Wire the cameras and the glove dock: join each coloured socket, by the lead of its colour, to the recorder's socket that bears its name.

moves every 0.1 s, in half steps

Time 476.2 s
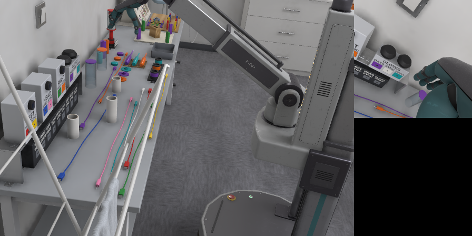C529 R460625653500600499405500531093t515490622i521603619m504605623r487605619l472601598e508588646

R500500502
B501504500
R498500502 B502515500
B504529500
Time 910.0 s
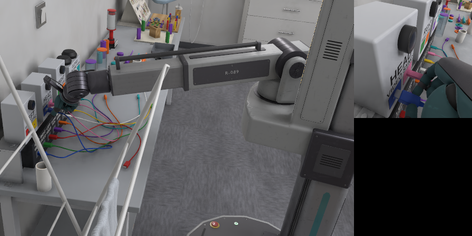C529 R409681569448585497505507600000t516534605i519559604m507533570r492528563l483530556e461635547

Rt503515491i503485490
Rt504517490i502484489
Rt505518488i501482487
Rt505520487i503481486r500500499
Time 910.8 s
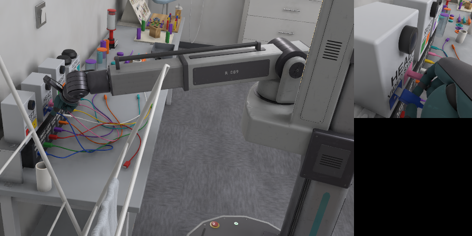C529 R409681569448585497505507600000t517534605i519559604m507533570r492529564l483531556e461635548

R510500500t504520487i504482487
Rt503516491i503486491
Rt502511493i502490494m500499499r500500498l500501500
Rt502511494m500500499
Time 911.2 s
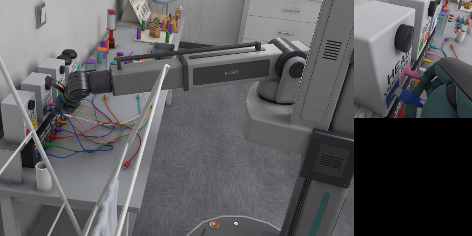C529 R410681568448585497505507600000t518534605i519559604m507532569r492529563l483531556e462635547

Rr499500499
R500500502500498500500l501500501
R500500502500492500500
R500500502500488500500
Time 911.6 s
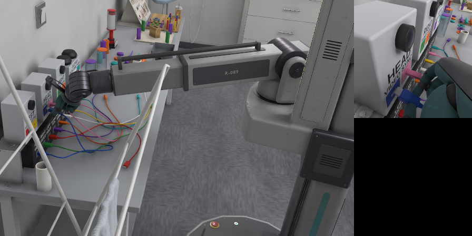C529 R410681568448585496503507600000t518534605i519559604m507532569r492529563l483531556e463635548

R500498502498486500500
R498498502498488500500
R494500503500492500500
R492500503
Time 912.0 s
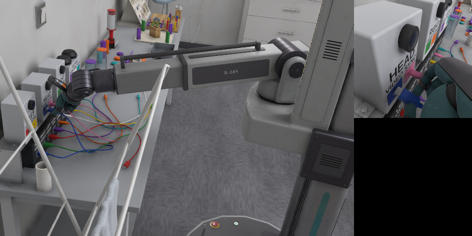C529 R409681568449585491494507600000t518534605i519559604m507532569r492529563l483531556e465635550

R490500504
R490500504
Rt501512493i502489493m500500501l501500501
Rt503514492i503487492
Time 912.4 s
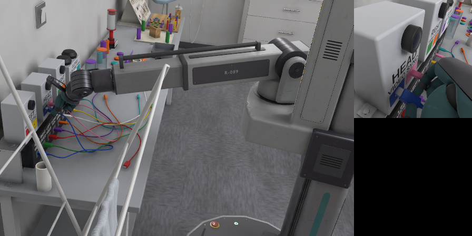C529 R409681568449585491494507600000t517534605i519559604m507532569r492529563l483531556e463635550

Rt503516490i503485490
Rt503518489i504484489
R496498503498498498500t504525482i505478482l501500502
R494498503495496497500t505531475i507474475
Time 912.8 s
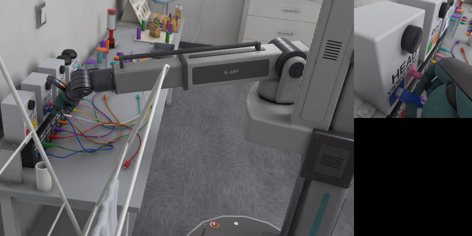C529 R409681568449585490494508600000t517534605i519559603m507532570r492529563l483531556e464635551

R494498503493494495500l501500501
R493498505493492495500t506531474i507474475r500500499
R493498505493492497500
R488500504
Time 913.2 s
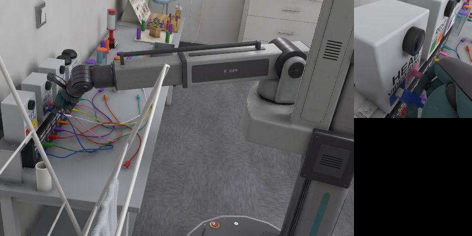C529 R409681569452586484489512599000t516535605i519559603m507532570r492529564l483531556e463633554

R486500502
R486500502500500498500
hold
Ri507475478
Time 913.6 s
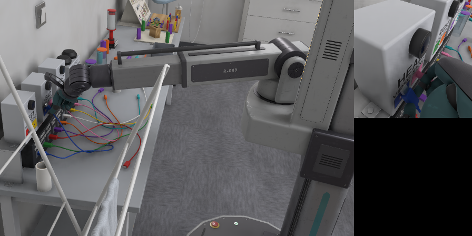C529 R407681569452586483489513599000t520535606i519558602m507532570r492529564l483531556e462633554

Rt503527478i506478483m500500499r500500498l501500499
Rt502523482i505481487m500499498r500499497l501500498
Rt501519486i504484491
Rt500517488i503486493m500500499r500500499
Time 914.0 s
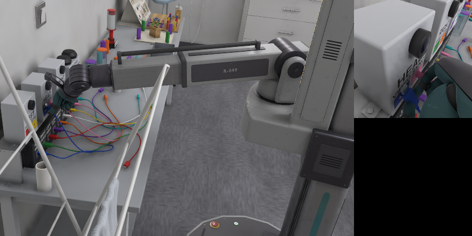C529 R407681569452586483489513599000t520535606i519559603m507531568r492528562l483531554e462633554

R502500502i503486492m500501501l500500501
R512500502
R522498500
R526498500t501516489i503485490r499500500l501500502
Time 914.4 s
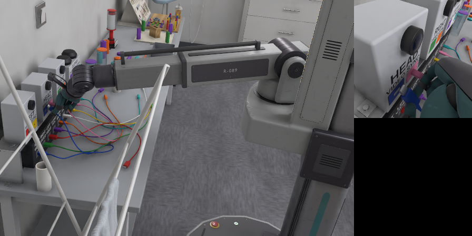C529 R410681568452586483489513599000t519534605i519559604m507532569r492529562l482531555e464633554

R528498499
R532496499
R538492498
R548484498
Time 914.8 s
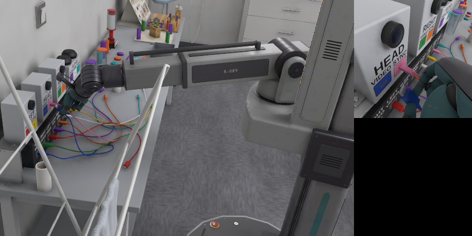C529 R416680568452586483489513599000t518534605i520559604m507532569r492528563l483531556e471632553

R559476498
R562474498
R560476494500496500500t502517488i502484490
R555478487500488500500t502519487i503483489
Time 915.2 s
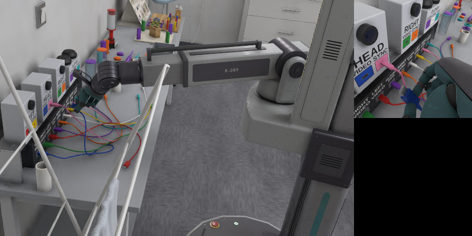C529 R431675566452586483487513598000t519534605i520559604m507532569r492528563l483531556e484628553

R545482478500480500500t502516489i502485491
R525490469500472502500
R510498466500466502500
R504500465500462502500
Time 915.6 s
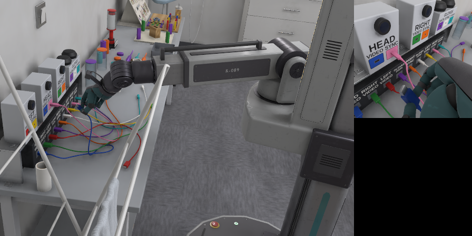C529 R436673560456586475469512594000t519534605i519559604m507532569r492528563l483531556e494626553

R504500465500462502500t501519487i503483489
R504500465500462502500t502522484i504481486
R504500465501462504500t503525481i505478483
R504500465501462504500t504527478i506476480
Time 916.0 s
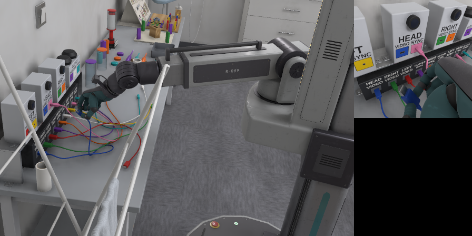C529 R437673550463585463441509580000t518534605i519559603m507532569r492528563l483531556e499626553

R504500465500462502500t504529475i506475478
R504500465500462502500t504531473i507474476
R504500465500462502500
R502500465500462502500
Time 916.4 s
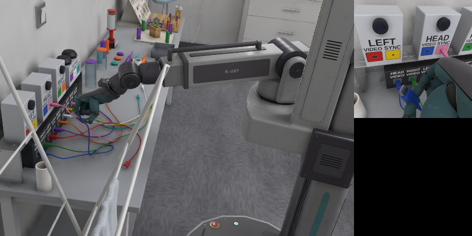C529 R438673542472585456423508564000t519535605i519559603m507532569r492528563l483531556e500627555

R502500463500462502500
R504500463500462502500
R504500463498462502500
R504500463498462502500
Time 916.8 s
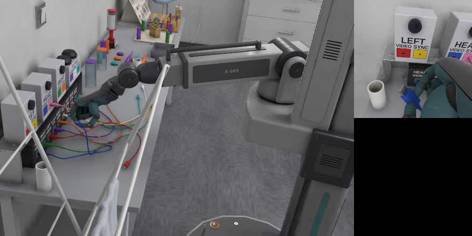C529 R440673533485585450407505537000t519535606i519559603m507532569r492528563l483531556e499627556

R504500463500462502500
R504500463500462502500
R502500463500462502500
R502500461500462502500
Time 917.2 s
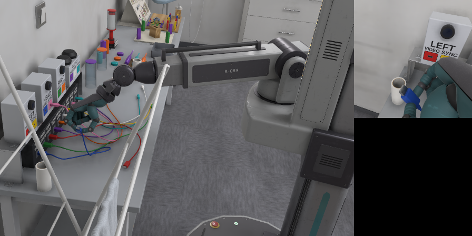C529 R441673524497586449401503510000t519535606i519559603m507532569r492528563l483531556e495628555

R504500461500462502500
R504500461500462502500
R504504461500462502500
R504512461500462502500
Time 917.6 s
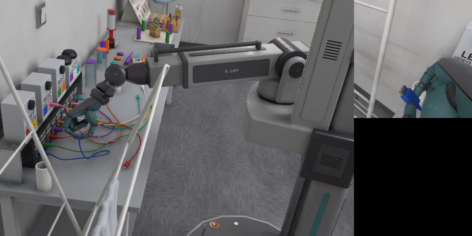C529 R442673516510587451402501482000t519535606i519559603m507532569r492528563l483531556e490628554

R504524465500464500500
R502544475500474500500
R500560486498484500500
R501566494498492500500t503528474i506475478
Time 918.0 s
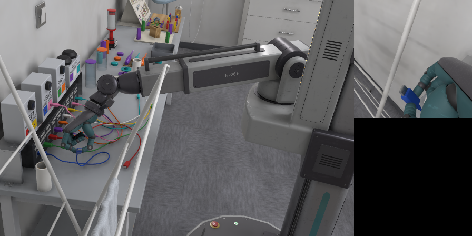C529 R443684510518587453406500466000t519535606i519559603m507532569r492528563l483531556e484636552

R500566500500496500500t502525479i505478483m500500499l501500499
R500566502t502521483i504481487m500499499r500500498
R498568502t501517487i503485491
R498568502t501516488r500500499
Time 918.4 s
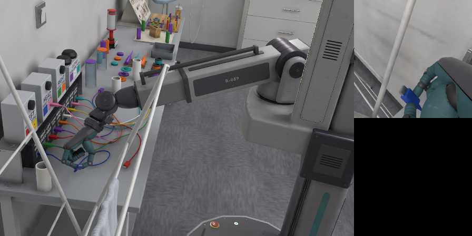C529 R443696510518587453407500464000t518535606i519559604m507532569r492528562l483530555e483648551

R498566502t501517487m500501501l501501501
R500566502t501516488
R500562502t502517487r500501500l501500502
R500546502i503485491
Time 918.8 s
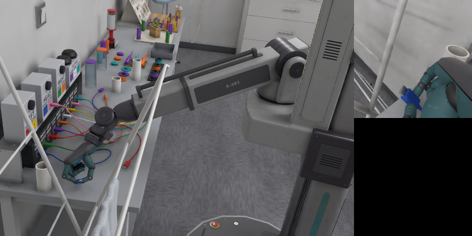C529 R443712510518587453406501465000t518535605i519559604m507532570r492529563l483531556e482660551

R500534502
R500528502t501517488
R498526502
R498524502
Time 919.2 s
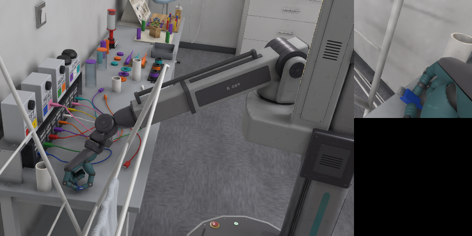C529 R443718510518587454406500465000t518535605i519559604m507533570r493529563l483531556e482666551

R499524504t502517488
Rt503520485i504482487
Rt502523483i504479484
R500504500t503525480i506477481
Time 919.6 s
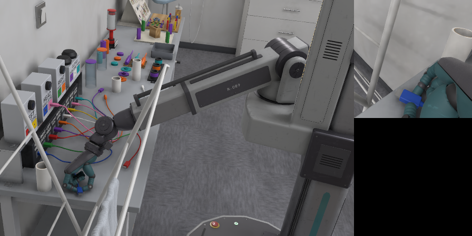C529 R443720510518587454406501465000t519535605i519559604m507533570r493529563l483531556e482668551

Rt503528477i506475479
Rt503530474i507473476
Rt502522484i505481486r499500500l500500501
Rt500506497i501495498r499500500l500500501
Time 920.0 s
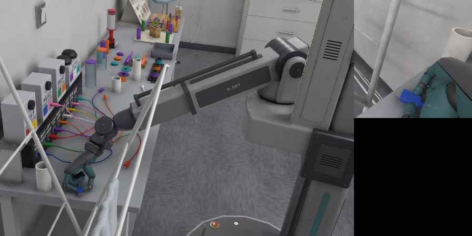C529 R443720510518587454406501465000t519535605i519559603m507533570r492529563l483531556e482668551

Rt500499500i500501500r501500500l501500500
Rr501500500l501500500
Rt500498500
Ri499500500
Rt499495501i499503501
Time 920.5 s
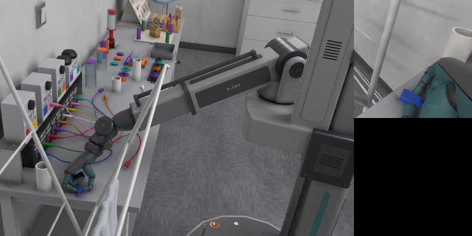C529 R443720510518587454406500465000t520533604i519561604m507533570r493529564l483531556e482668551

Rt498491500i499508501m500501507r499500503l500499504
Rt496488500i498512502m500501506r499499506l499500508
Rt496489500i498512502m500502511r499501509l500500507
Rt497492500i498510502m500502506r499501506l500502509
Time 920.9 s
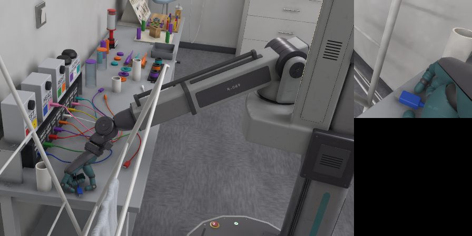C529 R443720510518587454406500465014t517523604i517570604m507534579r492529571l482530563e482668551

Rm499502510r499503508
Rt499500500i500501501m499502507l500502506
Rt500509498i501492498m500500503r500501501l500501502
Rt501517494i503483493m500499496r500499496l501500498
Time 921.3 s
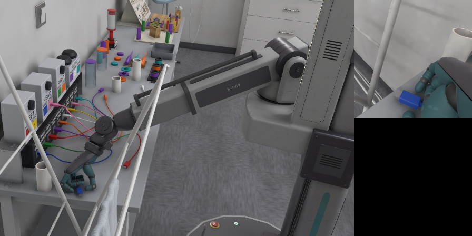C529 R443720510518587454406500465011t518526604i518568603m506535585r492531577l482532569e482668551

Rt502524491i504477488l501499496
Rt500497501i499505503m500500499r499500500l501500500
Rt499491503i497513506m500502505r500501503l500500504
Rt499489503i496515507r500501503l499501505
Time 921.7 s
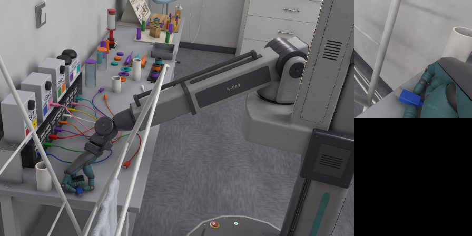C529 R443720510518587454406501465005t518530603i519565603m506535583r491531576l483531567e482669551

Rt498491502i497509503r500500502l500501502
Rt499494502i498507503l500501502
hold
R498502502i498506503
R498494502t499499500
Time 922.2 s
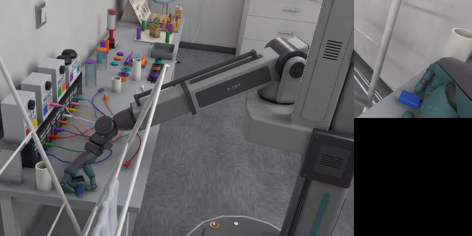C529 R443720510518587454406500465017t517522605i517570605m506536587r491531579l482532570e482668551

R498486502
R500478500t500503499
R500478502t500504499i500497499
R500486502i501495498
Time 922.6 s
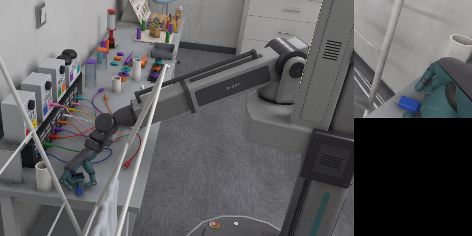C529 R443716510518587454406501465018t517523604i516575607m506536587r491531579l482532571e482665551

hold
hold
R498488502t500498500
R495476507t500502500i500497500
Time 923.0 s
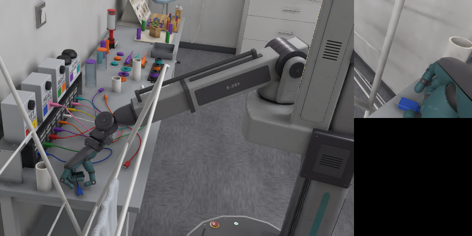C529 R443715510518587454406501465014t517525604i517571606m506536587r491531579l482532571e482664551

R483480521500494500500
R471494533498488500500t501504500
R466502536498488500500t501505498i501494497m500499498r500500498l501500499
R471506533500490500500t501500500i500499500m499500500r500500499l500501500
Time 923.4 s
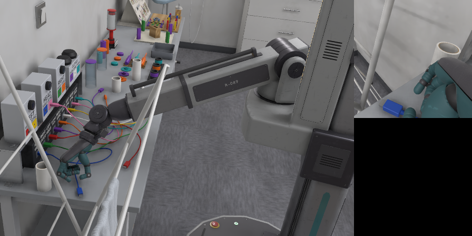C529 R439712515520587454408500460010t517527604i517568606m506536587r491531579l482532570e475662557

R483504519t500500499i500498499m499500500
Rt500499501i500502501m500500501l500500501
hold
hold
hold
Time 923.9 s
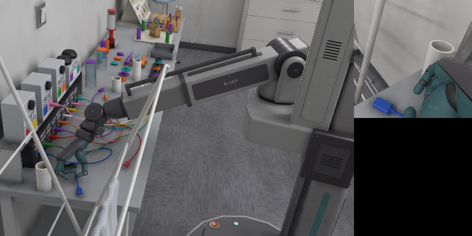C529 R436713518522587455410500457008t518528604i518567605m506536587r491531578l482532570e473663559

R513504492
R525510480
R532512472498500500500
R530514475
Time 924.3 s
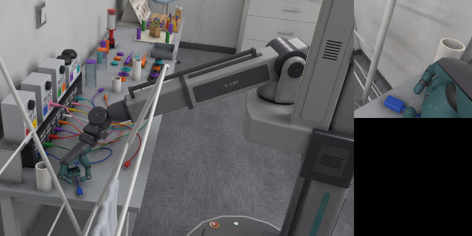C529 R440714515522587455410500457008t518528604i518567605m506536587r491531578l482532570e477664556

R521518482
R511520490
R503518495
R500516498
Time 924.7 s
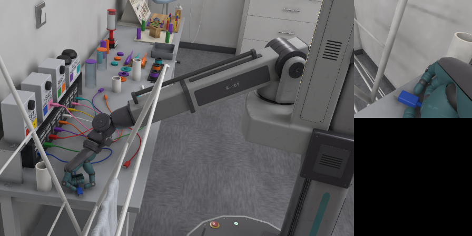C529 R444719511522586454410500457009t518528604i518567605m506536587r491531578l482532570e480668553

R500512500
hold
hold
Rt500503500i500497500
Rt500505500i500496500
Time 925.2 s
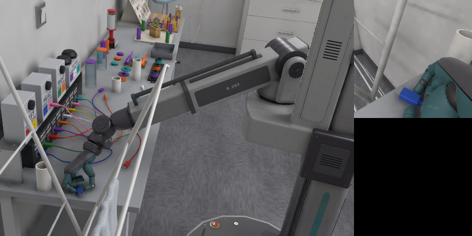C529 R444720511521586454410499457008t518529604i518566605m506536587r491531578l482532570e479669553

Ri500496500
Ri500496500
Rt499502500i500496500
Ri500498500
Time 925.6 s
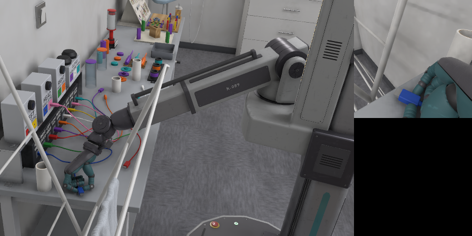C529 R444720511521586454410500457001t518533604i518562604m506536587r491531578l482532570e479669553

Rt500501499i501497499
Rt500507497i501492496m500499497r500499496l501500497
Rt501512494i503487493m500498496l502499496
Rt501513494i503487492m500498496r500499496
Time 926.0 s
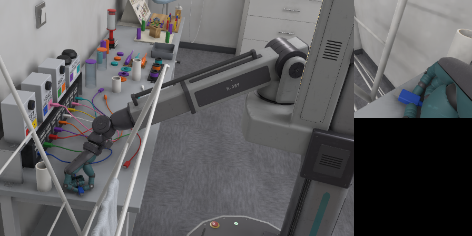C529 R444720511521586454410500457000t518534603i520560604m506535584r491531576l482532568e479669553

Rm500498496r500499496l502500496
Rt501513493m500498496r500499496l502500496
Ri500488493m500499496r500499496
Rm500499496r500499496l501499496
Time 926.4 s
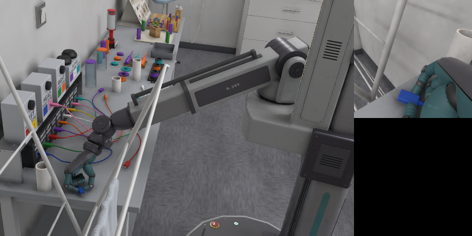C529 R444720511522586455410500457000t519534604i520559604m506533580r492529572l484531563e479669553

Rt500513493m501499496r500499496l500499496
Rm501499496r500499496
R502496500m500499496r500499496l500500498
R506488497m500500496r500500496l500501498
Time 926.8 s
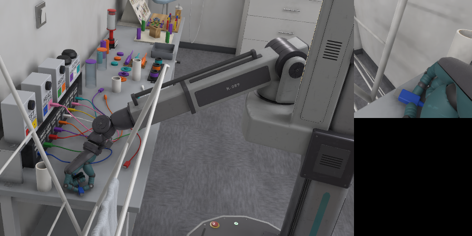C529 R444720511522586455410500457000t518535604i519560604m507532575r492528568l483530559e480668553

R512486490t501511494i502489494r500500496
R523490480t501507496i501492496m500500497l500501499
R525500478t501506497i501493497m500501497r500500497
R516510485
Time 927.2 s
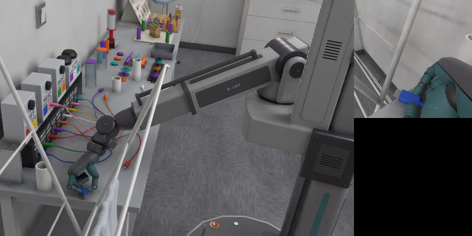C529 R448718507522586455410500457000t518534605i519560605m507532571r492528565l483531556e484667550

R505512495r500501498
hold
hold
hold
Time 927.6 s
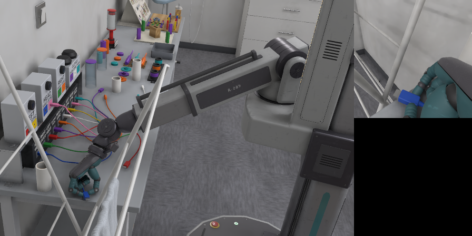C529 R449720506522586454410500457000t518534605i518560605m507533570r492529564l483531556e484668549

Rt501503498i501496498
R500500502t500501500i500501500r500499500
Rt500499500r500499500
Rr500500499
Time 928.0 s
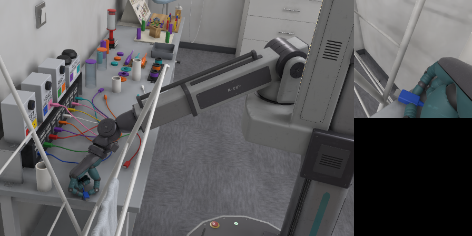C529 R449720506522586454410500457000t518533605i518562605m507533570r492528564l483531556e484668549

Rt500498500i500501500r500501500
Rm500500501
Rt500494501i499505501m500500502r500500501l500500501
Rt499493500i499507500m500501508r499501505l500499505
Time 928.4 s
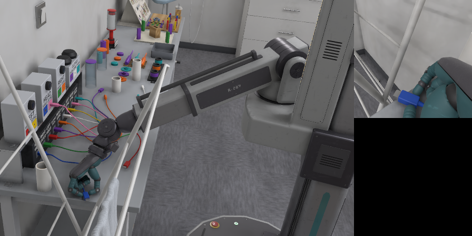C529 R449720506522586455410500457002t518531605i518563605m507533570r492529565l483531557e484668549

Rt499493500i499507500m499502509r499501506l500500509
Rt499496499i499505500m499502509l500499508
Rm499503508r500501503l500501507
Rt500502499i500499500m500502508r500501506l500502507
